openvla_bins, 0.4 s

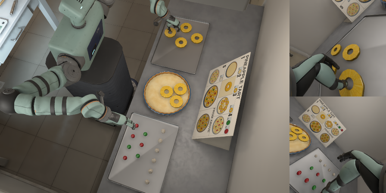R -96 117 1075, 9 39 92, 94 26 -20, 81, tips 13 -10 103, 20 89 104, 5 90 105. L 181 -410 1521, 9 39 92, -98 -13 15, 23, tips 12 -15 105, 13 -64 105, 6 -37 62. Base. Camera 1293, -9 -38 -92

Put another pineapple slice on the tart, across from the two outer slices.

128 128 128 128 128 128 255 128 128 128 128 128 128 128 128 128 129 132 134 128 128 128 59 128 124 128 128 131 128 128 128 128 128 128 128
